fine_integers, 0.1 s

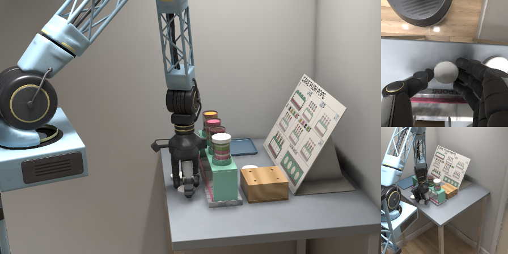R 508 109 23, 0 0 -100, 28 96 0, 51, tips 0 -34 175, 30 32 177, 0 40 178, -30 32 177. Base. Camera -35 -1367 761, 34 88 -33, 93 -37 -4
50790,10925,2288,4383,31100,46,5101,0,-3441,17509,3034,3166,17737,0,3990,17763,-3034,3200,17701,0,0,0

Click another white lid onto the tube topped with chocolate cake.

50722,10854,2375,4376,31133,-127,3617,0,-2751,17399,3034,3036,17698,0,2890,17663,-3034,3058,17682,14,2,0
